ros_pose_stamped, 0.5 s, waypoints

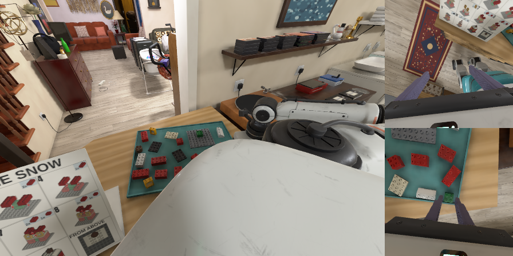R 101 -475 53, 0 0 -100, -77 -64 0, 39. L 269 258 382, 0 0 -100, 0 -100 0, 128. Base. Head -60 40. Camera 112 -74 533, 38 -66 -65, -87 -50 0
right_pose: {position: {x: 0.1014, y: -0.4747, z: 0.0528}, orientation: {x: -0.905, y: 0.425, z: -0.002, w: 0.000}}
right_gripper: {position: 0.0393}
left_pose: {position: {x: 0.2686, y: 0.2583, z: 0.3818}, orientation: {x: -1.000, y: 0.000, z: 0.000, w: 0.000}}
left_gripper: {position: 0.1280}
base: {forward: 0.0000, left: 0.0000, turn_left: 0.000}
head: {pan: -1.051, tilt: 0.701}

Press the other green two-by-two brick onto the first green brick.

right_pose: {position: {x: 0.1013, y: -0.4746, z: 0.0451}, orientation: {x: -0.903, y: 0.429, z: -0.001, w: 0.000}}
left_pose: {position: {x: 0.2685, y: 0.2587, z: 0.3820}, orientation: {x: -1.000, y: 0.000, z: 0.000, w: 0.000}}
base: {forward: -0.0002, left: 0.0000, turn_left: 0.000}
head: {pan: -1.049, tilt: 0.701}
